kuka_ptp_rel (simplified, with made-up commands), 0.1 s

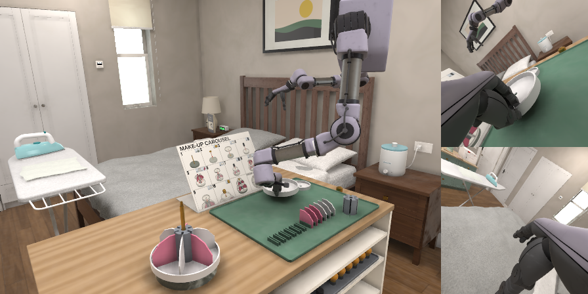R joints -23 54 126 19 -51 44, 439 -412 345, 19 2 -98, 98 -7 19, 96, tips 15 -12 123, 26 105 124, 5 106 125, -16 106 122, -40 102 103. L joints -6 15 79 76 -84 -106, 288 197 58, 0 -38 -92, -1 92 -38, 0, tips 14 -42 124, 21 -55 125, 5 -55 126, -11 -40 58, -27 -38 53. Torso joints 679. Base. Camera 28 1397 603, 38 -89 -26, -92 -39 -4

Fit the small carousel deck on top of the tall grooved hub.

R: PTP_REL {A1 0.07, A2 -0.08, A3 -0.02, A4 0.03, A5 -0.05, A6 -0.10}
L: PTP_REL {A1 -2.21, A2 1.92, A3 4.97, A4 1.93, A5 2.13, A6 4.52}
